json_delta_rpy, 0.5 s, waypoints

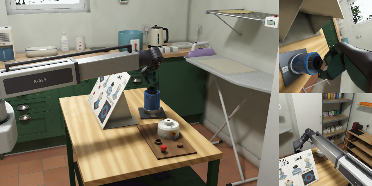R 847 153 181, 43 10 -90, -17 99 3, 26, tips 16 15 122, 15 77 123, 7 33 78, -8 30 71, -17 30 63. Base. Camera 113 -1201 690, 41 84 -34, 90 -44 0

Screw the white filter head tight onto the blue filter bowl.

{"arm": {"position": {"x": -21.0, "y": -109.9, "z": 12.2}, "rotation": {"roll": -2.2, "pitch": 10.4, "yaw": -13.9}, "grip": 0.30, "thumb": {"thumb_x": -0.8, "thumb_y": 0.1, "thumb_z": 0.0}, "index": {"index_x": -0.3, "index_y": 2.4, "index_z": 0.0}, "middle": {"middle_x": -0.4, "middle_y": 2.6, "middle_z": 8.3}, "ring": {"ring_x": -0.6, "ring_y": 1.0, "ring_z": 5.4}, "little": {"little_x": -0.6, "little_y": 1.5, "little_z": 5.6}}, "base": {"forward": 0.2, "left": 0.6, "turn_left": 0.0}}
